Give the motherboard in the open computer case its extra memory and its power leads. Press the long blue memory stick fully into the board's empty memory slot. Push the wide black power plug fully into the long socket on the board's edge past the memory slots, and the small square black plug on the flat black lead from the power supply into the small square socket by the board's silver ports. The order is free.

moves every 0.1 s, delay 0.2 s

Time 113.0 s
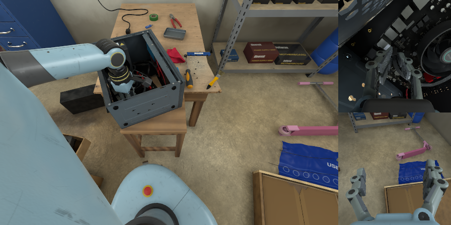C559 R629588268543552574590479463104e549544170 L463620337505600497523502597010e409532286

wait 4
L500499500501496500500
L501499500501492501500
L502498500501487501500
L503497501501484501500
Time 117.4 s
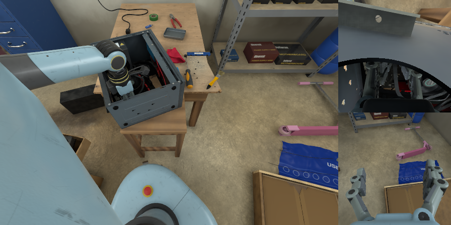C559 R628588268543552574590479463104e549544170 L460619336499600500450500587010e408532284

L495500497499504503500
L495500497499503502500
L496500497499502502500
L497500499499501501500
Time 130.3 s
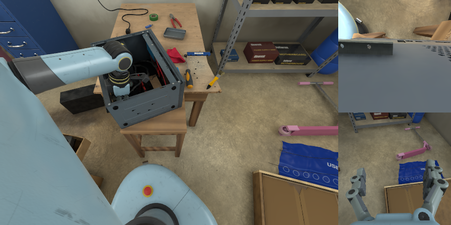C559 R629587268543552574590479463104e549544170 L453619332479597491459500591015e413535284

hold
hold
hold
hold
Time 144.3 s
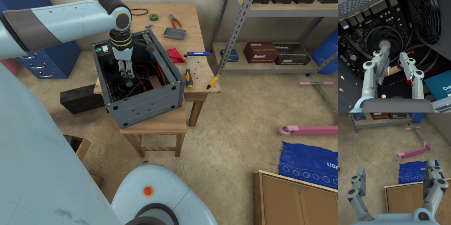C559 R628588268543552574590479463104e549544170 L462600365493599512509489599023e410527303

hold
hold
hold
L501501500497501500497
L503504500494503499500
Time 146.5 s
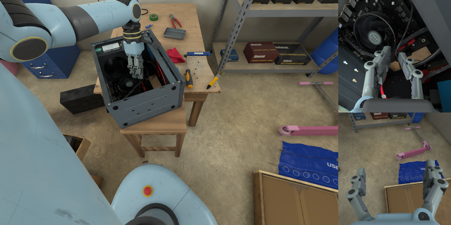C559 R628588268543552574590479463104e549544170 L469610365501596471532527591017e432531315

hold
hold
L500501500500500500493
L500501500500500500483
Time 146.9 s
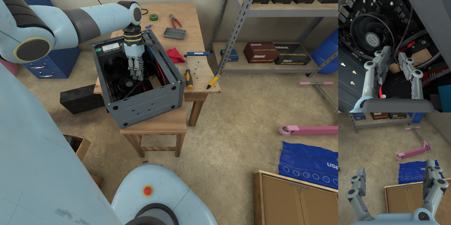C559 R629588268543552574590479463104e549544170 L469611365501596471532527591017e433531315

hold
hold
hold
hold
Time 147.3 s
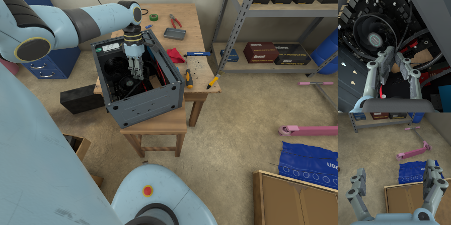C559 R629588268543552574590479463104e549544170 L469611365501596471532528591003e433531316

hold
hold
hold
L501494501
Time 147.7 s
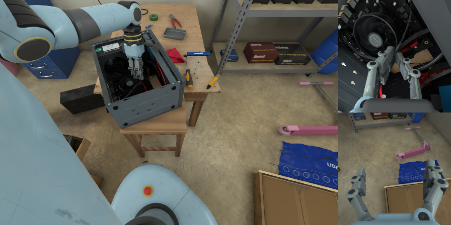C559 R628588268543552574590479463104e549544170 L469611365500596471532528591003e433531316

L501487501
L500482499
L500482499
L499488500
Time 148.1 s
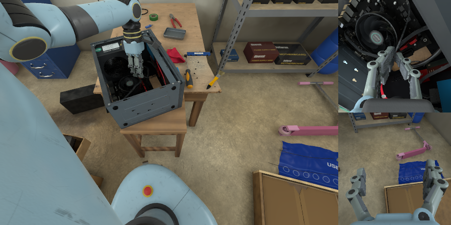C559 R628588268543552574590479463104e549544170 L469606365501596471532527591002e430530315

hold
hold
L499498499
hold
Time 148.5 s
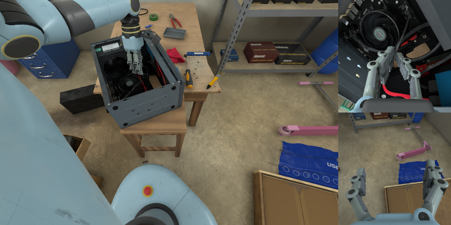C559 R628588268542552574590479463104e549544170 L469604365501596472532527591002e429529316

L500498499502499502500
L502497500505497504500
L505496501509494507500
L507495502511492509500
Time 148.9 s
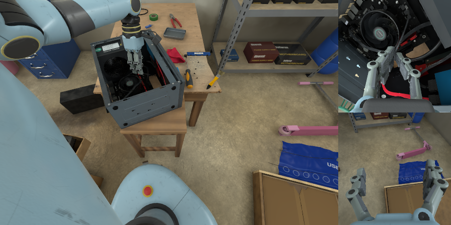C559 R628588268542552574590479463104e549544170 L470603365499597475530524592002e428530315

L508495503512491510500
L508496503513491510500
L509496503513491510500
L509496503512491509500
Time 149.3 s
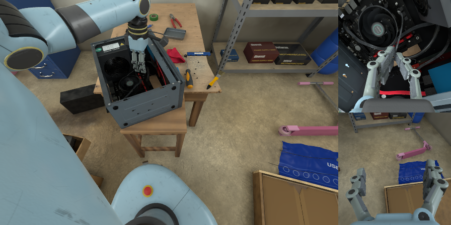C559 R629588268543552574590479463104e549544170 L473601367488599491515511598002e432534310

L507496503510492508500
L505498501508494506500
hold
L501499500
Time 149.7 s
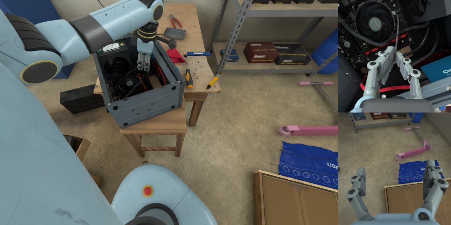C559 R629588268543552574590479463104e549544170 L476600368476597504503496600002e438537306

L500499500500500500500
hold
L500500500
hold
L501501498501499499500
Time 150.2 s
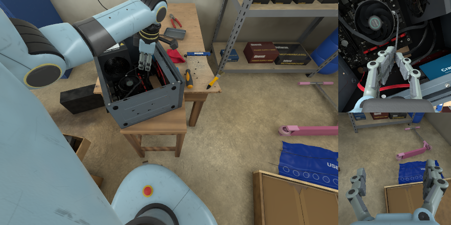C559 R629588268543552574590479463104e549544170 L476600368476597505503496600002e438538305

L503501495503497499500
L505502491505495498500
L506502489506495497500
L506503488506495496500
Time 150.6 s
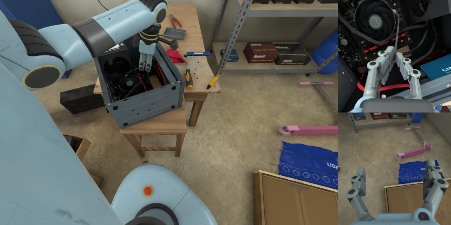C559 R628588268543552574590479463104e549544170 L477600367477597507500493600002e438539303

L507505488504495495500
L507506489503496494500
L507507490501497493500
L507507490501497493500
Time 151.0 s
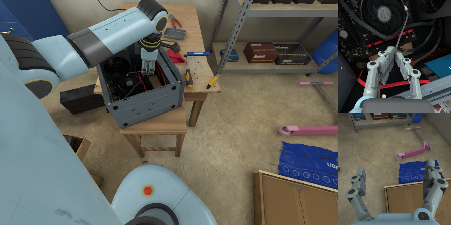C559 R629588268543552574590479463104e549544170 L480603361483598513491486599002e435540297

L506507489500497493500
L506507489500498493500
L505508490499499493500
L504507492498500495500
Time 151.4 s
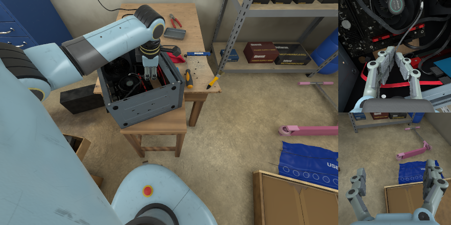C559 R629588268543552574590479463104e549544170 L483606357492599513486486598002e432540293

L502506494498500496500
hold
hold
hold
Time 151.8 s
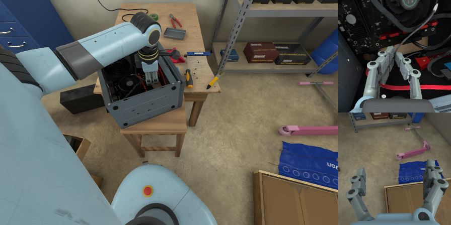C559 R629588268543552574590479463104e549544170 L484608354498599511485489598002e430540292

hold
L501501496500496498500
L502502494500491496500
L503503492500489495500
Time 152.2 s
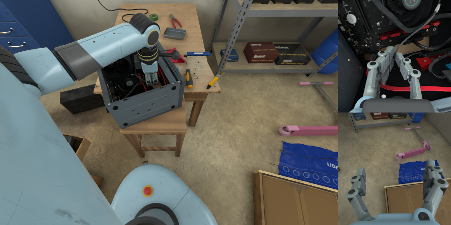C559 R629588268543552574590479463104e549544170 L485608354499599511483489598002e430540291

L503503493499490495500
L502501495
L501500498500498499500
hold
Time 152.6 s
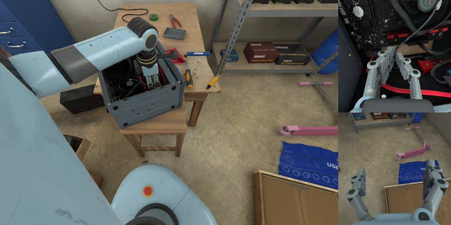C559 R629588268543552574590479463104e549544170 L486610352503599511470491595002e428540289

hold
L498499501500501500500
L497498503500502500510
L496498506500502501504
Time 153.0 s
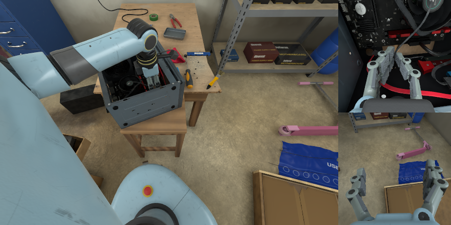C559 R628588268543552574590479463104e549544170 L486610351504599511469491595002e428540289

L497497507499502501510
L498494505499502501500
L497490502500501501511
L493485501500500501500
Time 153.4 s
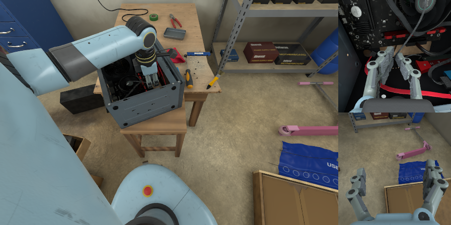C559 R629588268543552574590479463104e549544170 L484608354503599510472491596016e428539292

L487482500499498502500
L475488501498496504500
L464497502497494506503
L458501503497493507500
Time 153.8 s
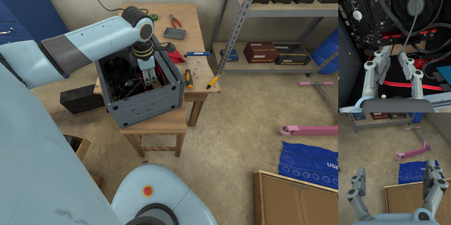C559 R629588268542552574590479463104e549544170 L478602354499600509470491595018e421536295

L458502502496493507500
L466501502497495505500
L476501502498496504500
L487500501
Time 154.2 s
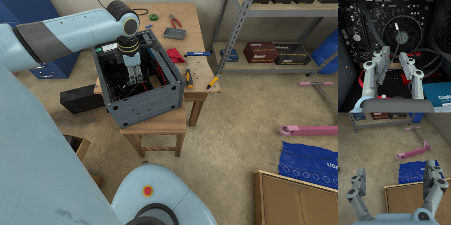C559 R629588268543552574590479463104e549544170 L462603355490599504462492592021e412530299

hold
hold
hold
L500500500
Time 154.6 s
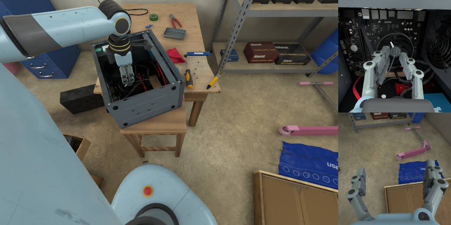C559 R629588268543552574590479463104e549544170 L459603355488599503461492592021e410528300

hold
L499501499500499500500
L497503498499498498500
L493506495499496495497
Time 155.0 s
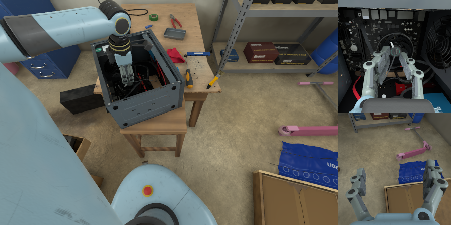C559 R628588268543552574590479463104e549544170 L459603356488599503461492592021e410528300

L489509493499494492500
L489511492499493491500
L492511495499495494500
L496510498500497497500
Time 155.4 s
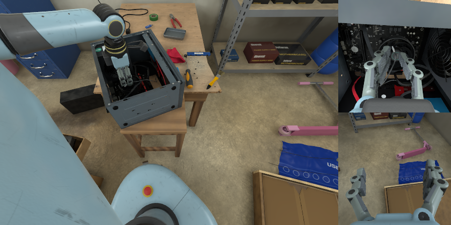C559 R628588268542552574590479463104e549544170 L455606353495600501454497589018e403523300

L499507500
L500504500
hold
hold
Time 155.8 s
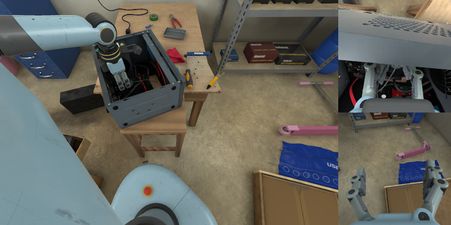C559 R628588268543552574590479463104e549544170 L454610352500600501450499587018e403523299

L500500501500500500497
L501499501500500500493
L502499501
L503499501
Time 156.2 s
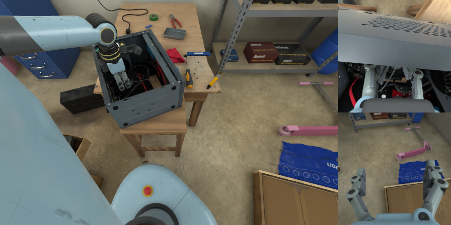C559 R629588268543552574590479463104e549544170 L454610353500600500450499587012e403523299

L502499501
hold
hold
L500500500500500500489
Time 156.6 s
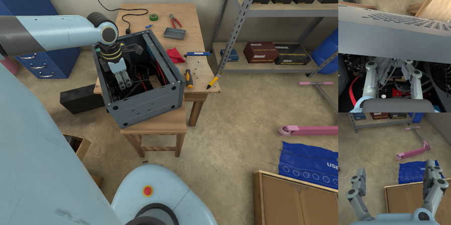C559 R629588268543552574590479463104e549544170 L455610353500600501450499587011e403524299

hold
hold
hold
L499500499
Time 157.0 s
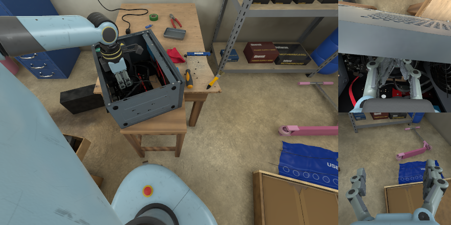C559 R629588268543552574590479463104e549544170 L455610353500600501450499587000e404524299

hold
hold
hold
hold
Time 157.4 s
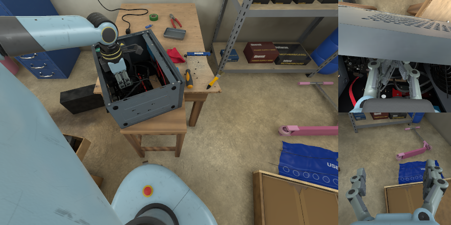C559 R629588268543552574590479463104e549544170 L455610353500600501450499587000e403524299

hold
hold
L501494500
L502489501
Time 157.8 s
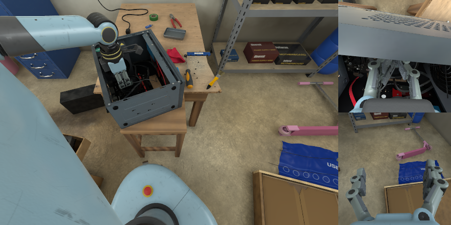C559 R629588268543552574590479463104e549544170 L455610353500600501450499587000e403524299

L502486501
L502488500
L502492500
hold
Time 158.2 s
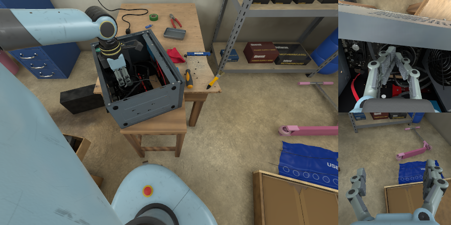C559 R629588268543552574590479463104e549544170 L455605353500600501450499587000e401521301

hold
hold
hold
L501503501500500500510
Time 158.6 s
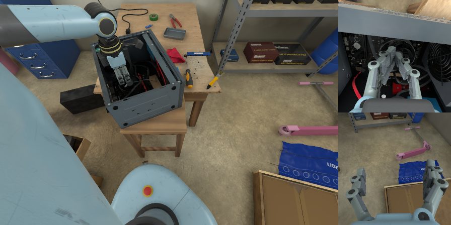C559 R628588268543552574590479463104e549544170 L456604353500600501450499587000e401521301

L503506502500499500515
L504509502
L503511502500499500500
L502511501
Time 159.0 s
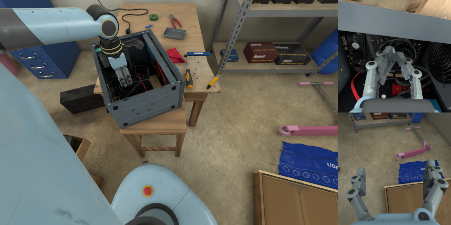C559 R629588268543552574590479463104e549544170 L457607354500600500450499586015e404523301

L501508501
L500505500
L500503500
L500502500
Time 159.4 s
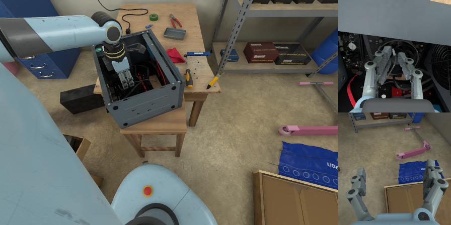C559 R628588268543552574590479463104e549544170 L457611354500600500449500586015e406526299

hold
hold
hold
hold
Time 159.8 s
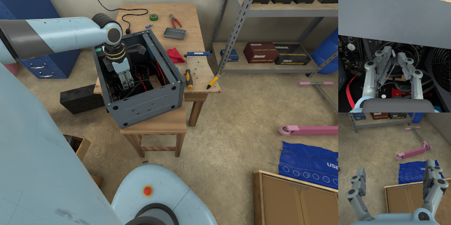C559 R628588268543552574590479463104e549544170 L457611354500600500449499586015e407526299

L500500499500500500495
hold
hold
hold
L500500500500500500490
